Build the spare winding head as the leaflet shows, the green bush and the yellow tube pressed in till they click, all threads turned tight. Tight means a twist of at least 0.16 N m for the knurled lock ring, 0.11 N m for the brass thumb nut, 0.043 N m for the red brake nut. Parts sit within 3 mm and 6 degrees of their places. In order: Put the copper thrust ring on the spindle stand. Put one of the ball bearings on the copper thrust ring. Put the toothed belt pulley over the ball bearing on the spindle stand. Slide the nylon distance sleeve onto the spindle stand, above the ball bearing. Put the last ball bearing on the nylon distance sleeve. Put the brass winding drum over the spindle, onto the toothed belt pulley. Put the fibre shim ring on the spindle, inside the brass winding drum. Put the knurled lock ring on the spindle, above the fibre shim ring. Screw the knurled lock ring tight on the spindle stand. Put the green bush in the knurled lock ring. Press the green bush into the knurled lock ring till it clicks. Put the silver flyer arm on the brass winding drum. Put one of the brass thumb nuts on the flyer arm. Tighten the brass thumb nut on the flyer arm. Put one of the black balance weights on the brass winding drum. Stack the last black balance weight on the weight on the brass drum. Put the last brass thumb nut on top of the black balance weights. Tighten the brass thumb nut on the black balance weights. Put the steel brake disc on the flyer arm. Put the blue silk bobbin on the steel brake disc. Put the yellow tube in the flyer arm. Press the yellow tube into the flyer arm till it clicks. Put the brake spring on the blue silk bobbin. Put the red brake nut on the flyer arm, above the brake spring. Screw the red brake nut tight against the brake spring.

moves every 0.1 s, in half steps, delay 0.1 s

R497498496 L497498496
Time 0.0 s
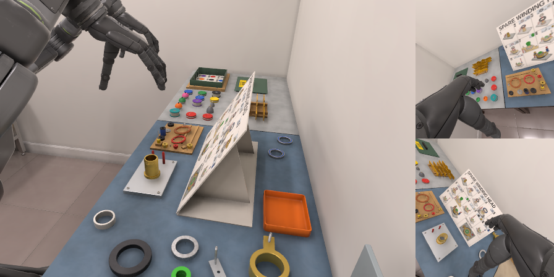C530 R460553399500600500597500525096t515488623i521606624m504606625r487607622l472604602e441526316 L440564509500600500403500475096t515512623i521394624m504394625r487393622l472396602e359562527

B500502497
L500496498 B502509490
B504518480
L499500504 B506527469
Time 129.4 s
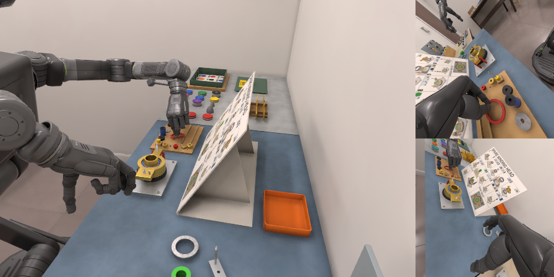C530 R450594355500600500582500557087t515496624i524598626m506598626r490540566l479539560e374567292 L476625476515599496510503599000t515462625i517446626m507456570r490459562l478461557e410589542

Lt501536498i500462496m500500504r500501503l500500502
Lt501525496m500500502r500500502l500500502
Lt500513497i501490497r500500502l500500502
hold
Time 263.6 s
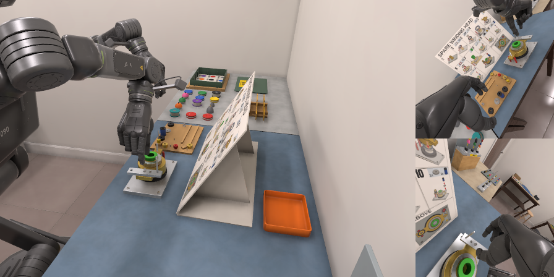C530 R460604410501600497496497400018t515524624i515569626m506544574r490540566l479539559e427533371 L451594496500600500419500558061t515491624i524415626m506415625r490460566l479460559e380573561

R502478532500446500500
R502488534500444500500
R500490535502442500500e492488503
R500494535502442500500e492486499
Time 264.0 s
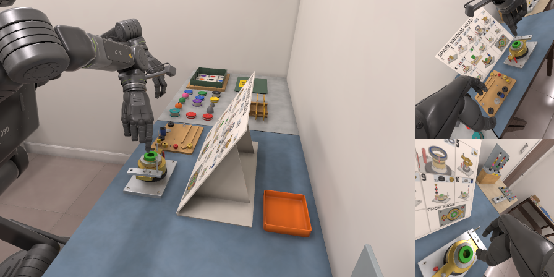C530 R461600417501600497533497406018t515524624i515569626m506544574r490540566l479539559e425529372 L451594496500600500419500558061t515491624i524415626m506415625r490460566l479460559e380573561

R502494534502442500500
R502496534500444500500
R502498534500444500500
R500498535502442500500
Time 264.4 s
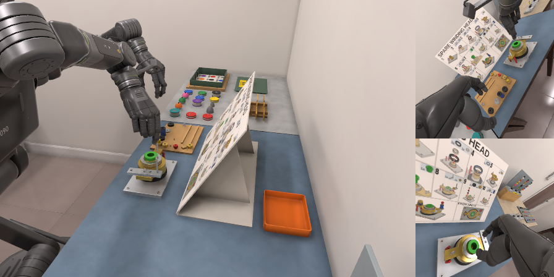C530 R462599424501600498568497427018t515524624i515569626m506544574r490540566l479539559e424527371 L451594496500600500419500558061t515491624i524415626m506415625r490460566l479460559e380573561

R500498533502442500500e499500484
R500498535502442500500e499500484
R502498534502444500500
R502500534502444500500
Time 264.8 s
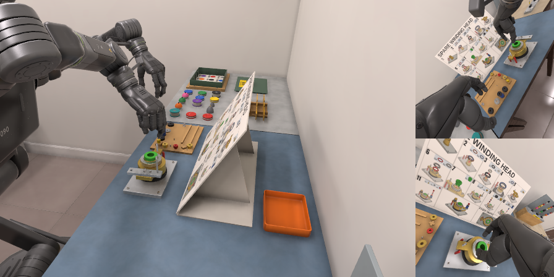C530 R462599432502600499592498461018t515524624i515569626m506544574r490540566l479539559e424527368 L451594496500600500419500558061t515491624i524415626m506415625r490460566l479460559e380573561

R502502534500442500500
R500504535500442500500
R502504534502444500500e509518480
R502506532502444500500e509520484
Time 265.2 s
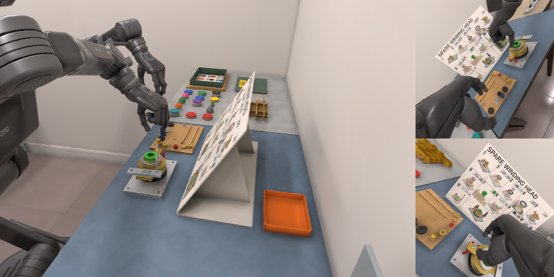C530 R463600440502600500600498501018t515524624i515569626m506544574r490540566l479539559e426531364 L451594496500600500419500558061t515491624i524415626m506415625r490460566l479460559e380573561

R502508532502442500500e511524482
R502510534502442500500e514530487
R502514534502442500500e515532493
R500518535500442500500e518538497
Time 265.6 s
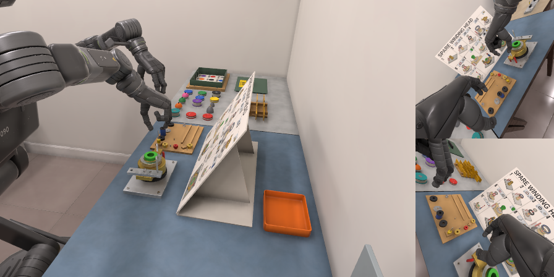C530 R464603447501600501591499541018t515524624i515569626m506544574r490540566l479539559e428535360 L451594496500600500418500558061t515491624i524415626m506415625r490460566l479460559e380573561

R500522535500442500500e520544498
R502528534502442500500e520550500
R502534534502444500500
R502542534500444500500
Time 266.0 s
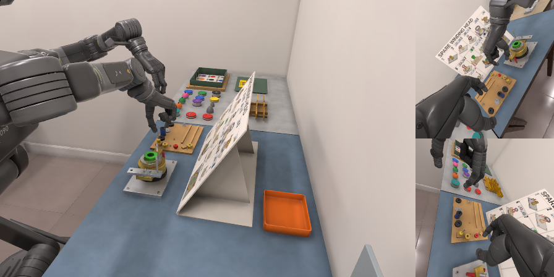C530 R465608455500600501567499574018t515524624i515569626m506544574r490540566l479539559e431543359 L451594496500600500418500558061t515491624i524415626m506415625r490460566l479460559e379573561

R502542532500446498500
R501540528502452498500
R500536520502462500500
R501530514500474500500
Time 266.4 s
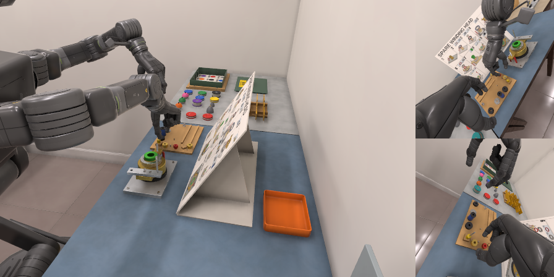C530 R466617462500600502537499593018t515524624i515569626m506544574r490540566l479539559e435557363 L451594496500600500418500558061t515491624i524415626m506415625r490460566l479460559e380573561

R499526508500484498500
R496514503500492498500
hold
hold
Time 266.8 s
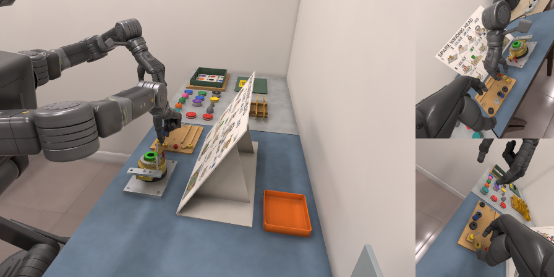C530 R466622463500600501527499596018t515524624i515569626m506544574r490540566l479539559e437564365 L451594496500600500419500558061t515491624i524415626m506415625r490460566l479460559e380573561

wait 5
R500506498
R500516498e501506504
R498524498e501508504
R498524498e503514506
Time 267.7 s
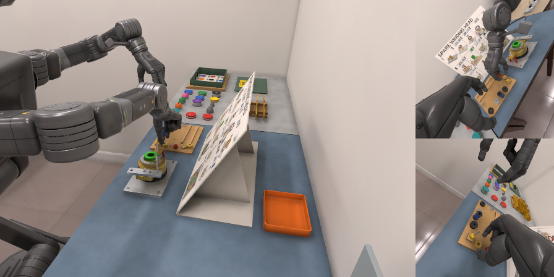C530 R466623463500600501527499596018t515524624i515569626m506544574r490540566l479539559e437564365 L451594496500600500418500558061t515491624i524415626m506415625r490460566l479460559e380573561

R498520498e503514506
R498514498e501508504
hold
hold
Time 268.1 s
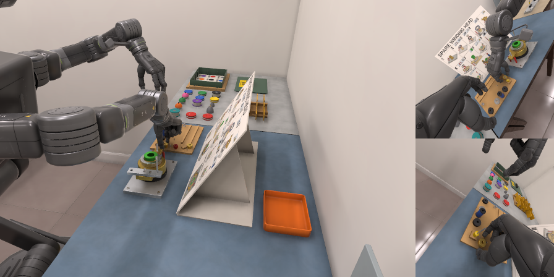C530 R466628463500600501527499596018t515524624i515569626m506544574r490540566l479539559e437566366 L451594496500600500418500558061t515491624i524415626m506415625r490460566l479460559e380573561

hold
Rt500505500i500494500
hold
Rt500505500i500494500
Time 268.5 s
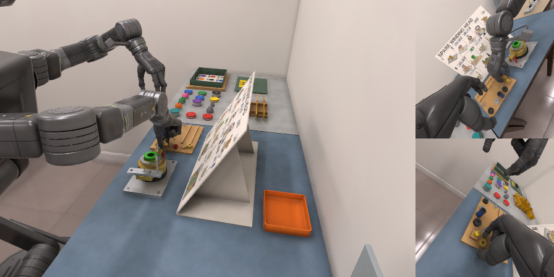C530 R466628463500600501527499596014t515526624i515566626m506544574r490540566l479539559e437566366 L451594496500600500419500558061t515491624i524415626m506415625r490460566l479460559e380573561

Rt500504500i501494500
Rt500504500i501494500
Rt500499500i500497500
R500498498t500504499i500495498m500500499
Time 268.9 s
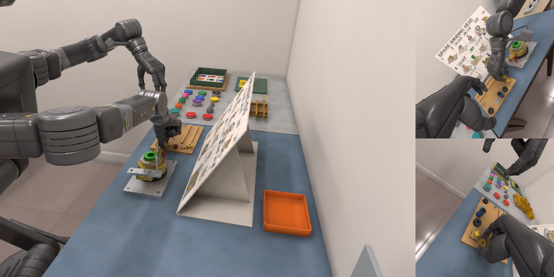C530 R466628463500600501527499596008t515529625i516561626m506544574r490540566l479539559e437566366 L451594496500600500419500558061t515491624i524415626m506415625r490460566l479460559e380573561

Rt501509497i501491496m500500497r500500497l500501498
Rt501513496i501490496l501500497
Rm500500497r500500497l501501497
Ri502490497m500500497r500500497l501501497
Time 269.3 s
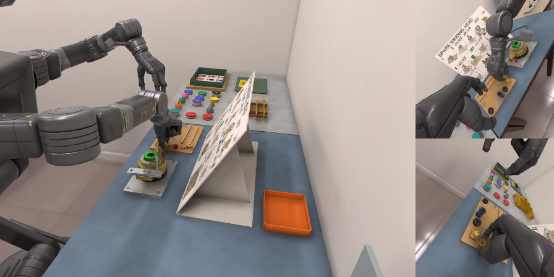C530 R466628463500600501527499596006t515530624i516559625m506544572r490540563l479539557e437566366 L451594496500600500419500558061t515491624i524415626m506415625r490460566l479460559e380573561

Rt502511497m500500497
Rm500500497r500500497l500500498
hold
Rm500500497r500501497l500500498
R498496498
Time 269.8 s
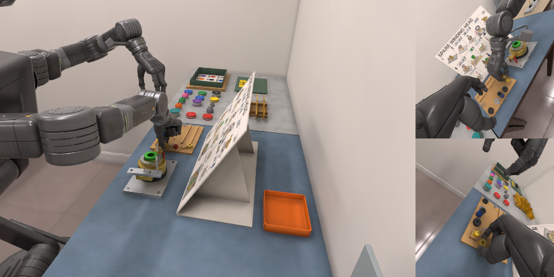C530 R466628463500600501527499596006t515531624i516560625m506544568r490540560l479540554e437566366 L451594496500600500419500558061t515491624i524415626m506415625r490460566l479460559e380573561

R498492498m500500497r500501498l500501498
R498488498
R497482496m500501497r500501498l500501499
R497476494500498500500
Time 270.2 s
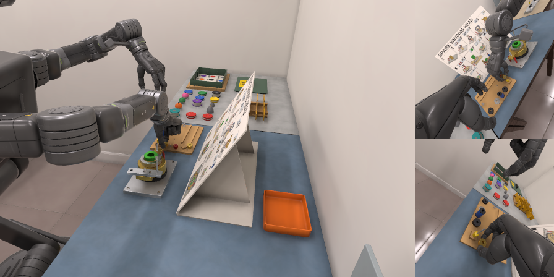C530 R466627463500600501527499596006t515531624i516560625m506544565r490541557l478541552e437566366 L451594496500600500419500558061t515491624i524415626m506415625r490460566l479460559e380573561

R498468490500496500500
R497462484500494500500
R496456478500494500500
R495452472500492500500
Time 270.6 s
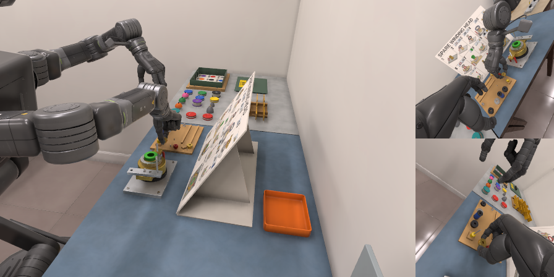C530 R466622462500600501525499597007t515531624i516560625m506545563r490542556l478541551e437564364 L451594496500600500419500558061t515491624i524415626m506415625r490460566l479460559e380573561

R496446466500488500500e495482472
R495444460500484502500e495486471
R492444449500482502500e490486459
R493444438500478500500t503511498r500501500
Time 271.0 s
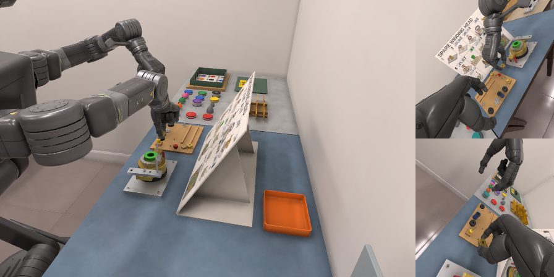C530 R465611455500600501517499598007t515531624i516560625m506545563r490542556l478541551e436561358 L451594496500600500419500558061t515491624i524415626m506415625r490460566l479460559e380573561

R490452425500472500500
R488464415500468500500
R489478408500466500500
R489486410500468500500e484514448
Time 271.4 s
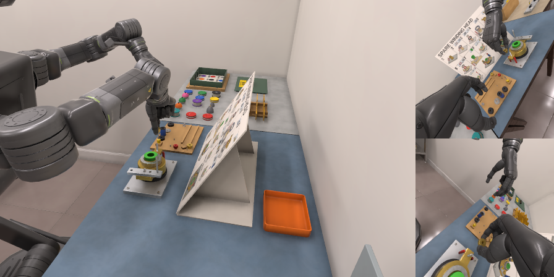C530 R463602441500600502498498600007t516531624i516560625m506545563r490543556l478541551e433561346 L451594496500600500419500558061t515491624i524415626m506415625r490460566l479460559e380573561

R490498414498468502500e483514452
R490504423498470502500
R491512430500474502500
R493516438500478500500
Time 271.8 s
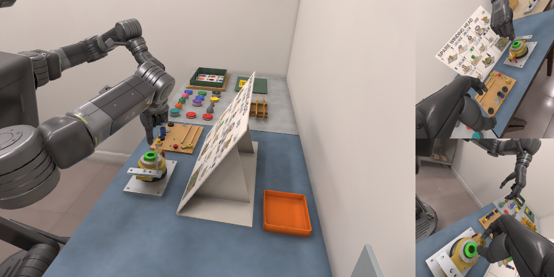C530 R461601424499600501476498597007t516531625i516560625m506545563r490543556l478541551e429564336 L451594496500600500419500558061t515491624i524415626m506415625r490460566l479460559e380573561

R492520447498482500500
R494520454498484500500
R493520465500488500500
R497520474500490500500e494506489
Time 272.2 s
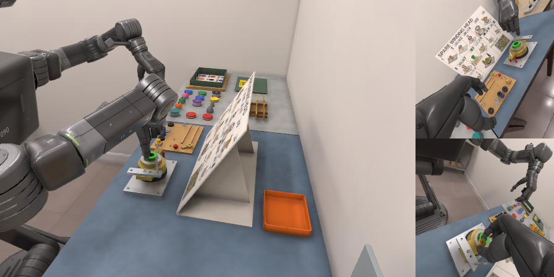C530 R460605413499600501463499593007t516531625i516560625m506545563r490543556l478541551e426569330 L451594496500600500419500558061t515491624i524415626m506415625r490460566l479460559e380573562

R497518484
R498516490
hold
hold
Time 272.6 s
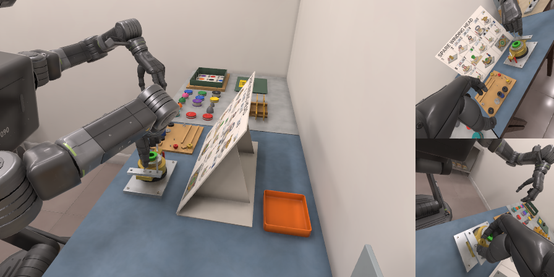C530 R460609409499600501459498591007t516531625i516560625m506545563r490543556l478541551e425570328 L451594496500600500418500558061t515491624i524415626m506415625r490460566l479460559e380573562

hold
hold
R498498498
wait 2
R498500498
R497502496
R497506496
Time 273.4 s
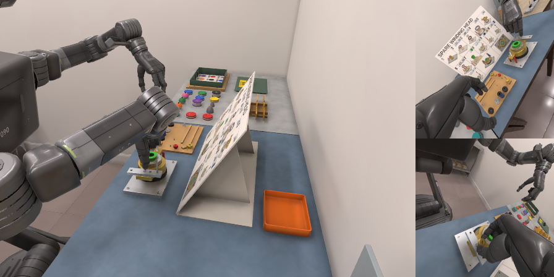C530 R460610409499600501459499591007t516531625i516560625m506545563r490543556l478541551e425570328 L451594496500600500419500558061t515491624i524415626m506415625r490460566l479460559e380573561

R499508496
R500508498
R498508498
R498508498
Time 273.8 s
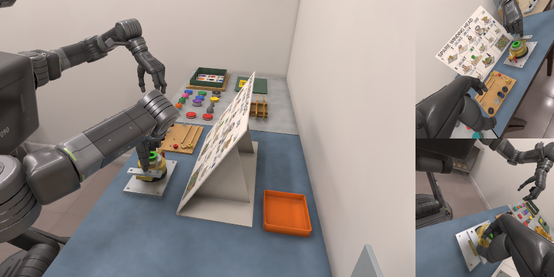C530 R460612408499600501459499591007t516531625i516560625m506545563r490543556l478541551e425571328 L451594496500600500419500558061t515491624i524415626m506415625r490460566l479460559e380573561

R498508498
R498506498
hold
R498498498
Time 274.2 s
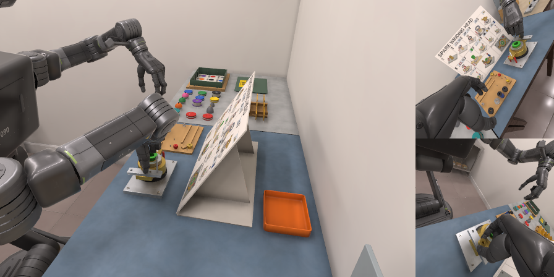C530 R460613409499600501459499591006t516531624i516560625m506545563r490543556l478541551e425572328 L451594496500600500419500558061t515491624i524415626m506415625r490460566l479460559e380573561

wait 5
Rt501507498i500493498
Rt500502500i500498500
Rt500499500i500501500
Rt500499500i500501500
Rt500498500i500502500
Rt500498500i500503500
Rt500496500i500505500m500500502r500499502l500499501
Rt500498500m500497504r500498504l500499504
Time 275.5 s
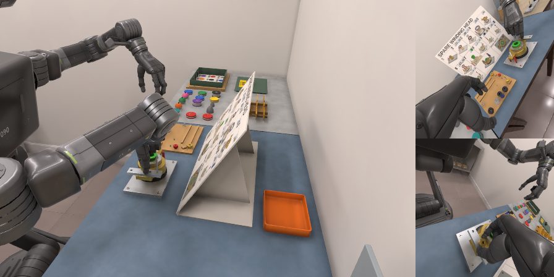C530 R459613409499600501459499591011t516528625i516563626m506545563r490543556l478541551e425572328 L451594496500600500418500558061t515491624i524415626m506415625r490460566l479460559e380573561

Ri499503500m500500505r500499503l500499503
Rm500499507r500499506l501499505
Rm500500503l501499504
Rm500499504r500499505l501499504
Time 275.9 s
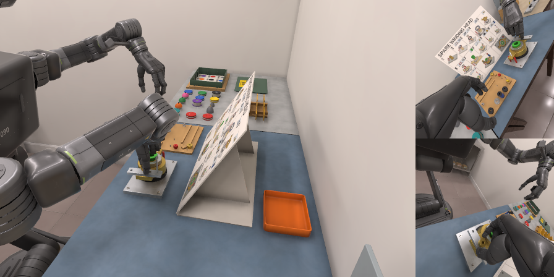C530 R459613409499600501459499591015t516526625i515568626m506544568r490541561l478540555e425572328 L451594496500600500419500558061t515491624i524415626m506415625r490460566l479460559e380573561

Rm500500502l500500502
Rm500500502
Rm500500502
R500498498500498500500
R497498496503494493500m500501502
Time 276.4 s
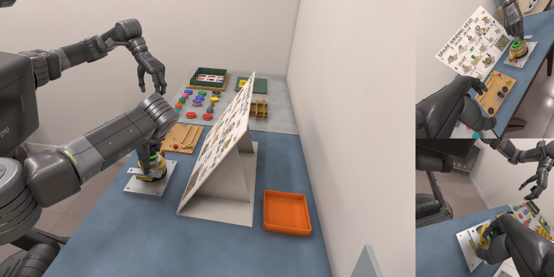C530 R459613409499600501459499591014t516526625i515568626m506543572r490540566l478539559e425572328 L451594496500600500419500558061t515491624i524415626m506415625r490460566l479460559e380573561

R495498497509490484500
R493498495516484475500
R491498494518478468500
R491498494522474465500
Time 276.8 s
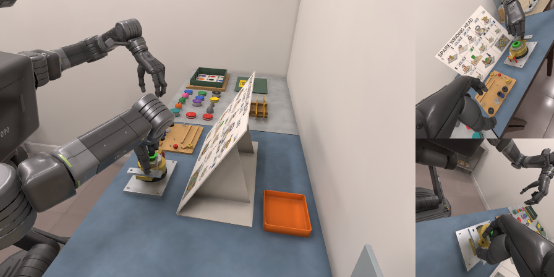C530 R459613409509599507452498588015t516526625i515568626m507543574r490540566l478539559e423574325 L451594496500600500419500558061t515491624i524415626m506415625r490460566l479460559e380573561

R493500493524474467500
R495500493525474469500
R495502493525474471500
R497500494519474480500e485516484
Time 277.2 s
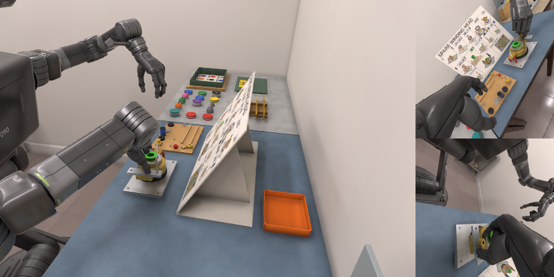C530 R459613408529592526437498577015t516526625i515568626m507544574r490540566l478539559e418579318 L451594496500600500418500558061t515491624i524415626m506415625r490460566l479460559e380573561

R499500496509474492500t500502500i500497500
R500496498502478498500t500505499i501495499
R498498500500482500500t499502500i500498500
R498498498500488500500
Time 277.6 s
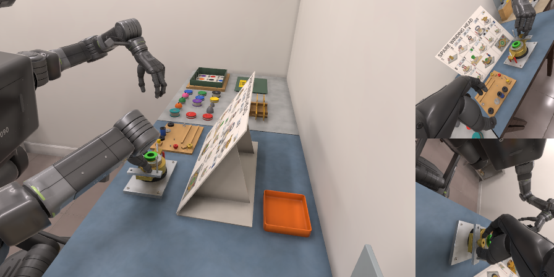C530 R459613408531587539424498565011t516528625i515565626m507544574r490540566l478539559e417581318 L451594496500600500418500558061t515491624i524415626m506415625r490460566l479460559e380573561

hold
hold
hold
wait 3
Rt500506500i500493500
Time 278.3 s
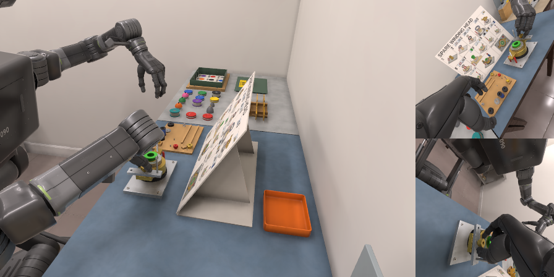C530 R459613408529587541420498561011t515528625i515565626m507544574r490540566l478539559e418582319 L451594496500600500419500558061t515491624i524415626m506415625r490460566l479460559e380573561

R500498500500502500500
Rt501501499i501493499
R498498500500504500500t501505499
R496498501500516500500t501510497i502490497m500500498r500500499l500500499
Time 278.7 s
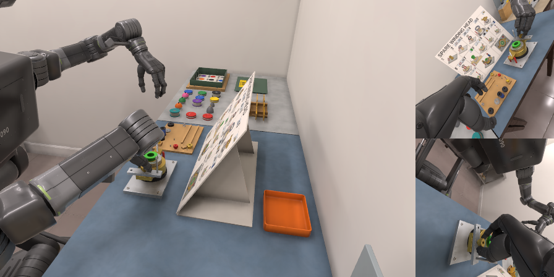C530 R459613408529587540421498561008t515530625i516561626m507544574r490540566l478539559e418581319 L451594496500600500419500558061t515491624i524415626m506415625r490460566l479460559e380573561

R496498501500532500500t501517495i502486495m500500497r500500497l501500497
R496498501500546500500t501518495i502485495m500500497
R494498501500554500500m500500497r500500497l501501497e472482469
R494498503500556500500m500500497r500500497
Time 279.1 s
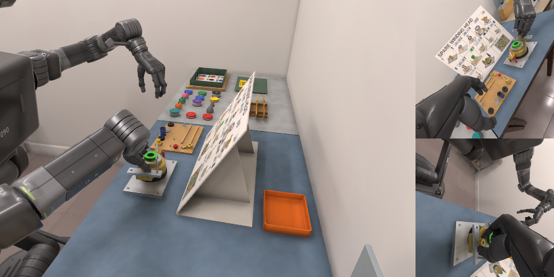C530 R459613408538587531439498579006t515531625i516560626m507544571r490540563l479539556e415581315 L451594496500600500419500558061t515491624i524415626m506415625r490460566l479460559e380573561

R494498503500556500500t502516495m500500497l500500498
R494498503500556500500m500500497r500500497l500500498
R494498503500556500500
R497498505500558500500m500500497r500501497l500501498
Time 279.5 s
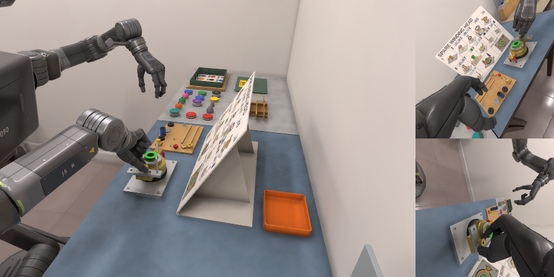C530 R459613408547587514474499597006t514531625i515560626m507544567r491540559l479540554e410576311 L451594496500600500418500558061t515491624i524415626m506415625r490460566l479460559e380573561

R497498505500558500500
R497498505500558500500i503484494m500500497r499501498l500501498
R497498505500558500500
R499498504500558500500e533496533
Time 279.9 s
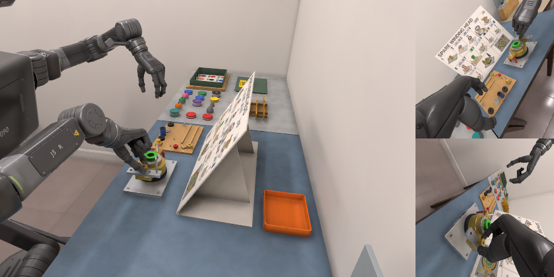C530 R459613409549587494515499599006t514531625i516560626m507544564r490541557l478541552e412574312 L451594496500600500418500558061t515491624i524415626m506415625r490460566l479460559e380573561

R501498504500558498500i502485495m500501499r500502499
R501496504500558498500
R500496502500558500500
R500496502500558500500
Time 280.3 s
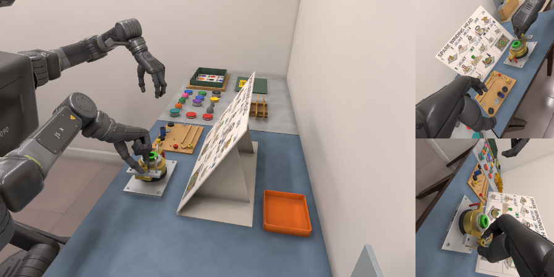C530 R459613409543587476552498585006t514531625i516559626m507545563r490543556l478541551e419574320 L451594496500600500419500558061t515491624i524415626m506415625r490460566l479460559e380573561

R500498502500558500500e543492569
R500498502498558500500
R502496502498558500500
R502496502498552500500e530488566
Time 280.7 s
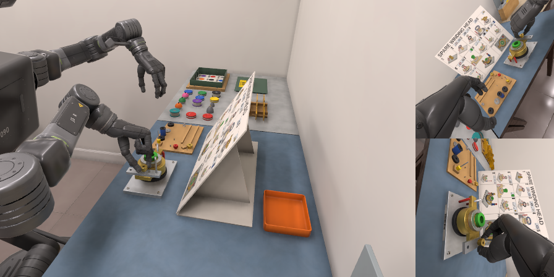C530 R459613409530587461581498558006t514531625i516560626m507545563r490543556l478541551e428573333 L451594496500600500419500558061t515491624i524415626m506415625r490460566l479460559e380573561

R500498500498544500500t502513496i502489496e522470553
R500498500498526500500t501504499i501496499e511466537
R498496498498512500500t500499500i500501500e505472513
R498496498t500499500e501478506
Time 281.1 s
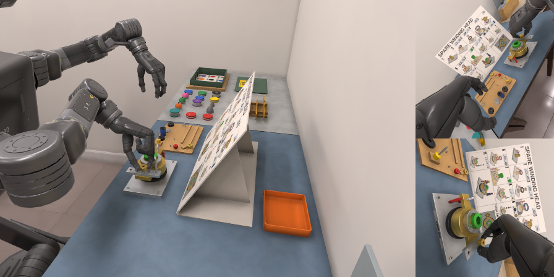C530 R459613409519587454593498536008t514530625i516560626m507545563r490543556l478541551e432568343 L451594496500600500418500558061t515491624i524415626m506415625r490460566l479460559e380573561

R498498498t500499500i499502500e500484502
R500498498500502500500t500498500i499502500e500488500
Rt500495500i499506500m500500502r500499501l500499501
R498498498i500505499m500501504r500497503l501498503
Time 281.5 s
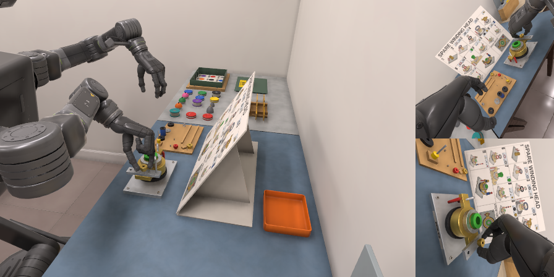C530 R459613409519587454594498534011t514528625i515563626m507545563r490543556l478541551e432565344 L451594496500600500418500558061t515491624i524415626m506415625r490460566l479460559e380573561

Rt501499499m500499506r500498506l500498505
Rm500499503r500499504
R498498498500490500500t501501500m499498505r500500503l500500502
R495498497500476500500r500500502l501500502
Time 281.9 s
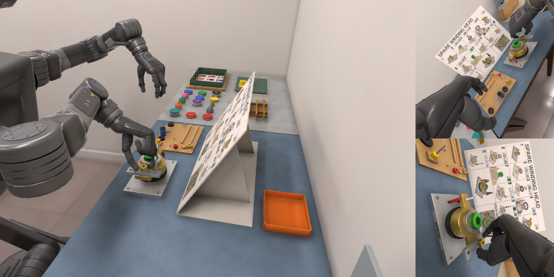C530 R459613409519587454594498535015t515526624i515568625m507544569r490540561l478539556e433565344 L451594496500600500419500558061t515491624i524415626m506415625r490460566l479460559e380573561

R495498495500460500500m500499504r500500502l501499502
R495498493500446500500m500500502r500500502l501500502
R493498493502438500500m500501502r500500502l500500502
R493498495502436500500r500500502e455502421
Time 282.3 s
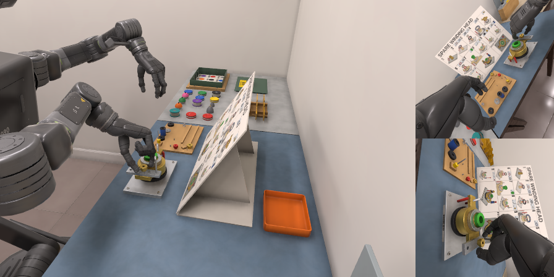C530 R459613409532586461579499562015t515526625i515568625m506543573r490540564l479539558e429565335 L451594496500600500419500558061t515491624i524415626m506415625r490460566l479460559e380573561

R495498495500434500500r500500502
R495498493500434500500
R495500493500434502500
R497500492500436502500
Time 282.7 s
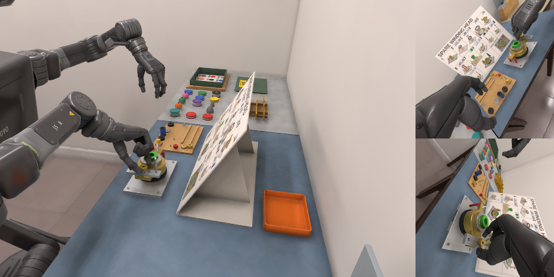C530 R458613409546586479543499591015t515526625i515568625m506544574r490540566l479539559e419566320 L451594496500600500419500558061t515491624i524415626m506415625r490460566l479460559e379573561

R499500492502436502500
R499498492502434500500
R499496492502434500500
R501496492500434500500
